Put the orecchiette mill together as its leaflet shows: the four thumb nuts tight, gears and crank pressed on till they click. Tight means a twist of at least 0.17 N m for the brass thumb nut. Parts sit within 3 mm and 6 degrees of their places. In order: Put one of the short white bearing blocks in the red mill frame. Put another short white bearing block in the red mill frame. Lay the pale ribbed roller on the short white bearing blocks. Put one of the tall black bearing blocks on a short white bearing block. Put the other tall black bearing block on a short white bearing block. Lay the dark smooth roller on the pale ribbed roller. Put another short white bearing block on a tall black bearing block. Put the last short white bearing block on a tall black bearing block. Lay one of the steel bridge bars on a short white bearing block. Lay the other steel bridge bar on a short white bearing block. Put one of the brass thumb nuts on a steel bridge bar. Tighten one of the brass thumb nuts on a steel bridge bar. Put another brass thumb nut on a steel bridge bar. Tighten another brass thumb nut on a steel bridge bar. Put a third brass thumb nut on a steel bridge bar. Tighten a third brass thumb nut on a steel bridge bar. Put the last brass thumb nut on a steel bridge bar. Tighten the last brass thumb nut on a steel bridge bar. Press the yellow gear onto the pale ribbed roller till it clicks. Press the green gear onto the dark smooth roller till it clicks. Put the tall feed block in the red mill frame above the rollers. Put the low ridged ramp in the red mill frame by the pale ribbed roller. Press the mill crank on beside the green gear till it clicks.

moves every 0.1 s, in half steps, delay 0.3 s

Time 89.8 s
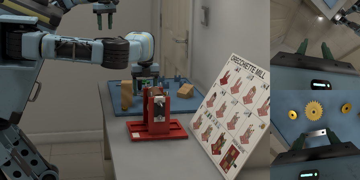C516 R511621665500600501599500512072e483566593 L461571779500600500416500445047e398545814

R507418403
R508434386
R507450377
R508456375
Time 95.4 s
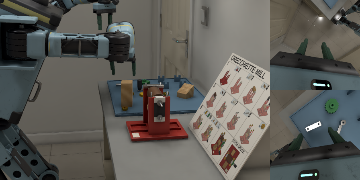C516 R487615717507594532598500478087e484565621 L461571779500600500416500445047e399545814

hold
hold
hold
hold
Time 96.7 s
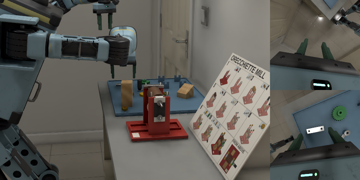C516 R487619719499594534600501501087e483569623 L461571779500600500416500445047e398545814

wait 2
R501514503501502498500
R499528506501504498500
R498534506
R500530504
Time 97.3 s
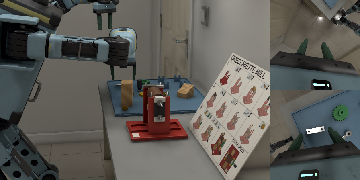C516 R487620719499594534600501500087e483570623 L461571779500600500416500445047e398545814

R501522503
R501512503
hold
hold
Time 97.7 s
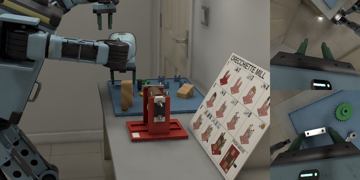C516 R487626720501594534600500499087e482573624 L461571779500600500416500445047e398545814

R498500499500500500460
R498500499500500500460
R500500500500500500460
R500500500500500500490
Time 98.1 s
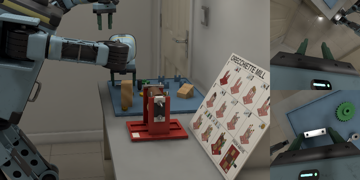C516 R487628720501594535600500499087e482574625 L461571779500600500416500445047e399545814

R500500500500500500490
R500500500500500500490
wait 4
R500478500
R502452494
R509430469
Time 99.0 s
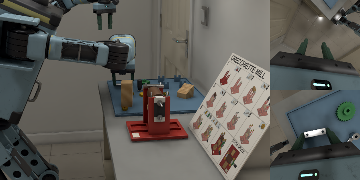C516 R486628720501594535600500499072e482574625 L461571779500600500416500445047e398545814

R514422438
R520434404499498502500
R523456381499496502500
R527468372500496500500
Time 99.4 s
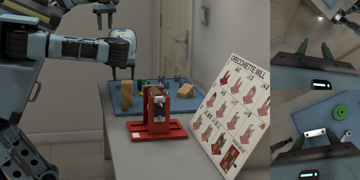C516 R487619718501594535600500499072e483569622 L461571780500600500416500445047e398545814

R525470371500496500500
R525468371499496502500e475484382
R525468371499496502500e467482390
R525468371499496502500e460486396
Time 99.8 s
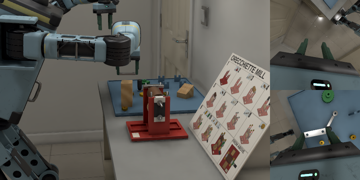C516 R493608694500594535600499501072e484564599 L461571779500600500416500445047e398545814

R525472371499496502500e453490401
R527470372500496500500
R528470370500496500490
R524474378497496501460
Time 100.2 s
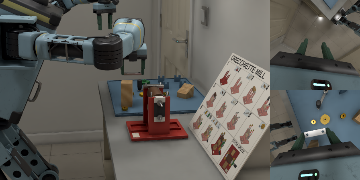C516 R498600666499594535600500503072e478561574 L461571779500600500416500445047e398545814

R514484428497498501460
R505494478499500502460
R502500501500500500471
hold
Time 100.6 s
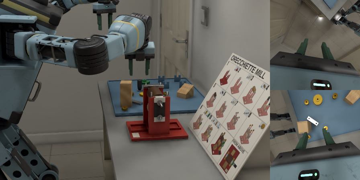C516 R505594638498594535600500506043e466560555 L461571779500600500416500445047e398545814

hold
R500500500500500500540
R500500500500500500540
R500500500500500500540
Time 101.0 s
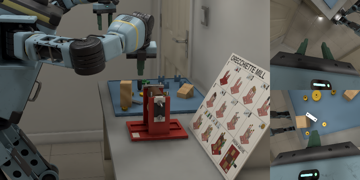C516 R505593636498594535600500507000e465559554 L461571780500600500416500445047e398544814

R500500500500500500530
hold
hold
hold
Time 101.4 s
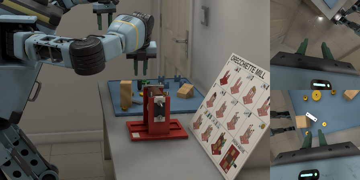C516 R505593636498594535600500507029e465559554 L461571779500600500416500445047e398544814

hold
R499504506495484496540
R501508513492464492540
R501514522488444488528
R500518526484428487500
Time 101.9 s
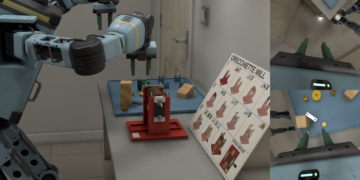C516 R505593636498594535600499508052e465559554 L461571779500600500416500445047e398544814

R498518530483422488500
R500518530484420491500
R501518529486420496500
R501516529487418499500e529494558
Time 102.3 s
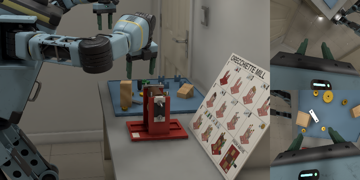C516 R505596641493597523585494552087e471560561 L461571779500600500416500445047e398544814

R500516530488418502500e527492559
R500516530490418502500
R500518530492418508500e523486562
R501516529493418512500e518474560
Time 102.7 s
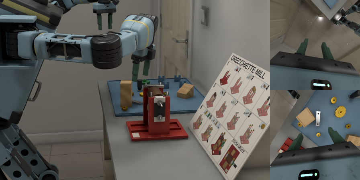C516 R505600647487599507539499592087e478560574 L461571779500600500416500445047e398544814

R500516526494418515500e516470564
R499516523495418517500e512472562
R500516520496420520500e509480560
R501518518498428521500e507496555
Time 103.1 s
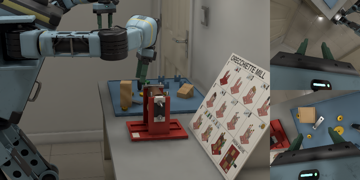C516 R505604654481598490477505597087e482557588 L461571779500600500416500445047e398545814

R498538514498454514500
R495556511500482504500
R496550505500496500500
R496534498
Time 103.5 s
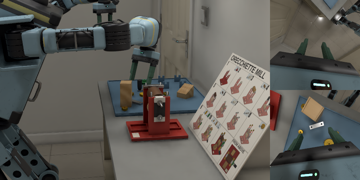C516 R505609658477594476429500570087e484553601 L461571779500600500416500445047e398544814

R498516499
hold
hold
hold
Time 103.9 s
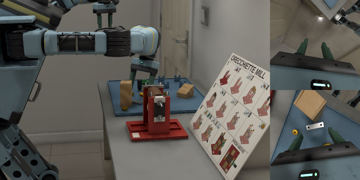C516 R504618659477594474426500567087e485558604 L461571779500600500416500445047e398545814

hold
R490512489
R480526481
R482540481
R488544488
R494534493
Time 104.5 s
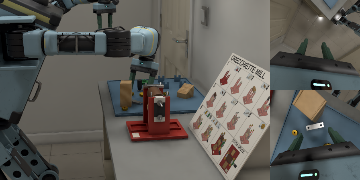C516 R503619658477594474426500567087e485559602 L461571779500600500416500445047e398545814

R498518499
R500506500
hold
R500502500500500500460
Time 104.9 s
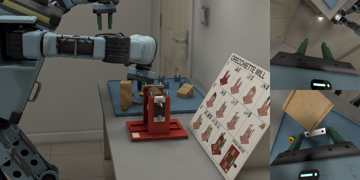C516 R500627655477594474426500567087e484563599 L461571779500600500416500445047e398545814

R500502500500500500460
R500502500500500500460
R501500498500500500460
R501502498500500500490
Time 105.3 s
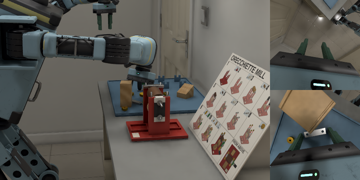C516 R500628655477594475426500567078e484564599 L461571779500600500416500445047e398545814

R501502498500500500490
R500502500500500500490
hold
hold
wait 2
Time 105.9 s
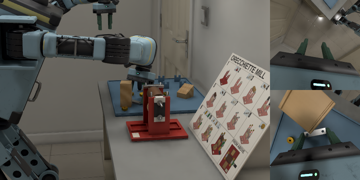C516 R500628655477594475426500567072e484564599 L461571779500600500416500445047e398545814

R513488510
R528474521501502498500
R540454524500508496500
R545438511501518494500
R535430469501542487500
R519430425503564482500
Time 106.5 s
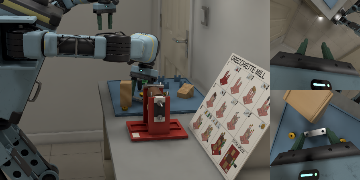C516 R504624658477594475427500568072e484563602 L461571779500600500416500445047e398545814

R512430403506574481500e475458380
R509430399506576485500e465458385
R508430401506578487500
R509434399507578490500
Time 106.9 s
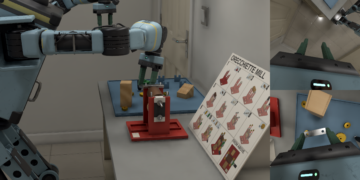C516 R511609649480597485457505590072e484555594 L461571779500600500416500445047e398545814

R509442393507580494500
R511448389510582498500
R512456386509580499500
R511462385510576502500e439496430
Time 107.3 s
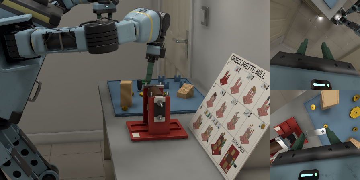C516 R513594626485599501515501599072e475548569 L461571779500600500416500445047e398545814

R509472382511574505500e436498436
R510480380512574507500e442504447
R511486378513574510500e449510456
R511490385512570512500e458508467
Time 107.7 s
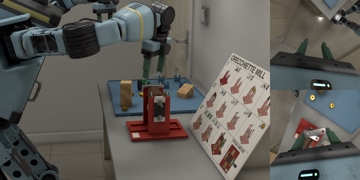C516 R516585601489598517569495573072e461547551 L461571779500600500416500445047e398545814

R508506405510558511500
R505518437507540509500
R503524468502520505500
R502524490
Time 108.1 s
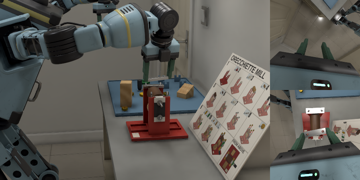C516 R519583575495595532597497526072e450548540 L461571779500600500416500445047e398545814

R500516500500500500500
R499506502
hold
hold
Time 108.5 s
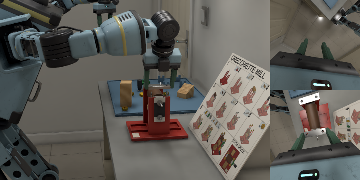C516 R519588569496594534599500513072e447550538 L461571779500600500416500445047e398545814

hold
R502506501
R504514502498498499500
R504522502
R501524503
R500522500
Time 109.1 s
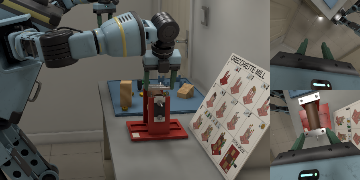C516 R520588569496594535599500513072e447551538 L461571779500600500416500445047e398545814

R500518500502500501512
hold
hold
hold
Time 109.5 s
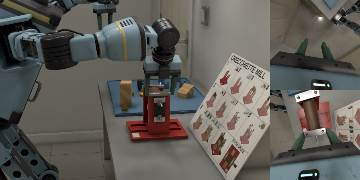C516 R520593570496594534599500514072e447552538 L461571779500600500416500445047e398545814

R500500500
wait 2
R500478500
R498452504498498499500
R493432521497494497500
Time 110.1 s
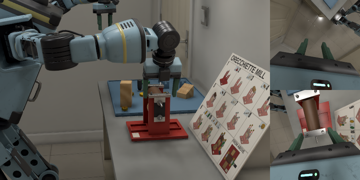C516 R520595570496594535599500513084e447553538 L461571779500600500416500445047e398545814

R485428546496488494460
R471464577491474492460e502482501
R464506604486462487460e505488504
R465528618484458487472e519494512
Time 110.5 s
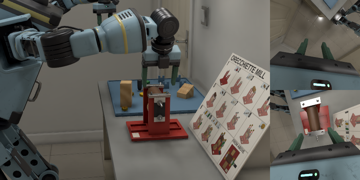C516 R519583573496594533599498517084e448550539 L461571779500600500416500445047e398545814

R474532622485458489500e536494527
R488534623484458491500
R501532624484458491500
R517532623485456494500
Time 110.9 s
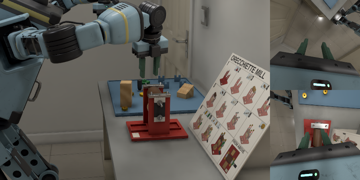C516 R511584595498598521590493543039e449548540 L461571779500600500416500445047e398544814

R529534619485456494500e581492596
R532542607485458496500e572494601
R528550591486462496500
R522564566492476499500
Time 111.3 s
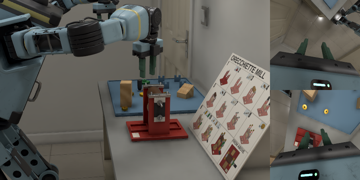C516 R512592622499600509570495571039e464546554 L461571779500600500416500445047e398545814

R513578540496492498500
R505582518
R501580503
R501562498
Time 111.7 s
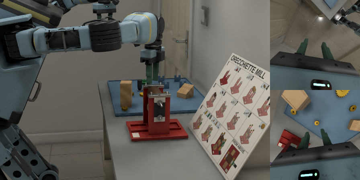C516 R517604640499600500552501585039e477548574 L461571780500600500416500445047e398545814

R500540500
R500518500
hold
hold
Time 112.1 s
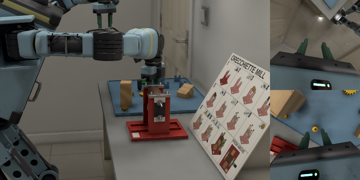C516 R518619642500600499553501585039e479556576 L461571779500600500416500445047e398545814

hold
hold
R502512501502498501500
R502526501
R501532498
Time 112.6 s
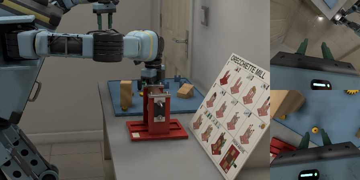C516 R518621642500600500553500585039e479557576 L461571779500600500416500445047e398545814

R500530500
R500522500
R500510500
R500504500501500498500
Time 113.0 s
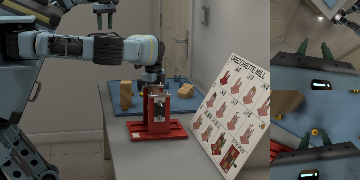C516 R518626642500600500552500585039e479559576 L461571779500600500416500445047e398545814

R500502500
hold
R500498500500500500461
hold
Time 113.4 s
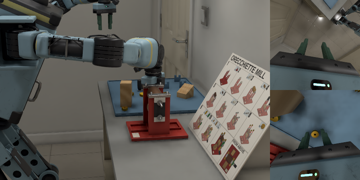C516 R518628642500600501552499585039e479561577 L461571779500600500416500445047e398545814

R500500500
hold
hold
hold
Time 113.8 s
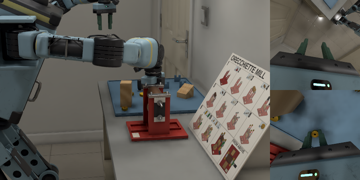C516 R518628642501600501552499585023e479561576 L461571779500600500416500445047e398545814

R500480500e500484500
R501456498e498472495
R503426482500492500500e492462483
R501408461499480502500e482458466
R507404433500462500500e473460451
R508418412499446502500e464470441
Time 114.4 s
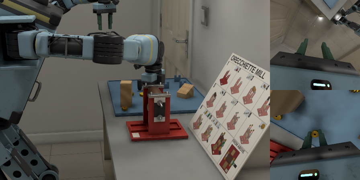C516 R518624641501600501552499585022e479558576 L461571779500600500416500445047e398545814

R508422401499440502500e462474442
R509424399500438500500e460476446
R509424399500438500500e462476453
R509430404497442501500
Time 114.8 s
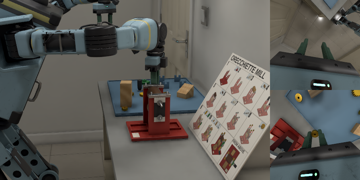C516 R520604628501600501527499596023e473550566 L461571779500600500416500445047e398545814

R508454421498454499500
R505482443500466500500
R504506471500480500500
R501518492
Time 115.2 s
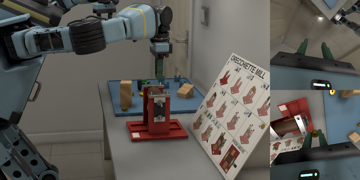C516 R522588606501600501481499598023e465545555 L461571779500600500416500445047e398545814

R500516500
hold
hold
hold
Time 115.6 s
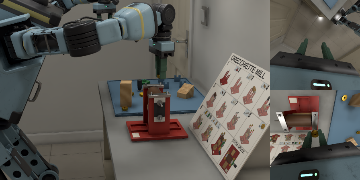C516 R523588598501600501465499594022e462546552 L461571779500600500416500445047e398545814

hold
R500502500
R500508500500498500500
R500510500
R500510500498496499500
R500508500498494499500
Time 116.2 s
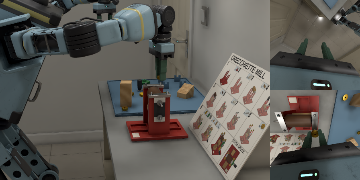C516 R523588598501600501466499594022e462546551 L461571779500600500416500445047e398545814

R498508499
R500508500
R500508500
R500508500
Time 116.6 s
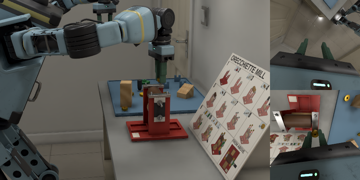C516 R523591598501600501463500593022e462547551 L461571779500600500416500445047e398545814

R500506500
R500510500
hold
R500500500
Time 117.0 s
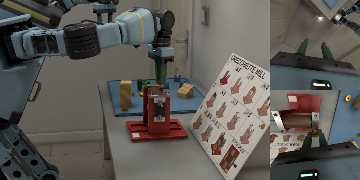C516 R523592598501600501462500593022e462548551 L461571779500600500416500445047e398545814

hold
hold
hold
hold
hold
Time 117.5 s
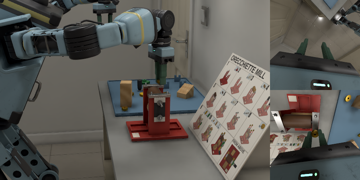C516 R523592598501600501462500593022e462548551 L461571779500600500416500445047e398545814

R500500500502550501500
R500502500502600501500
R500502500502616501500
R499502502502616501500e498492499
R499502502502616501500
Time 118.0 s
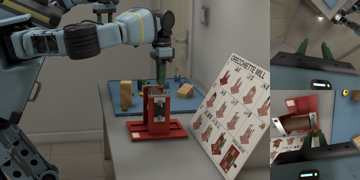C516 R523592598501600501487499599022e462548551 L461571779500600500416500445047e398545814

R499502502500616500500
R501502503500618500500
R501502503501616498500e498494499
R502502501501616498500
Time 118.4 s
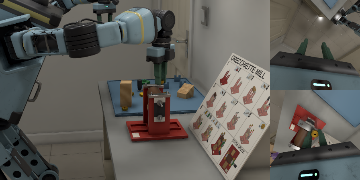C516 R523592598500600501569499573022e462547551 L461571779500600500416500445047e399545814

R502502501501616498500
R502502501501618498500
R502502501501618498500e498490499
R502502501501616498500
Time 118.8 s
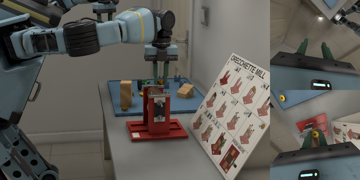C516 R522592598500600501600500493022e462546551 L461571779500600500416500445047e398545814

R502502501501616498500
R502502501500616500500
R502502501500618500500
R502502501501618498500e500492500
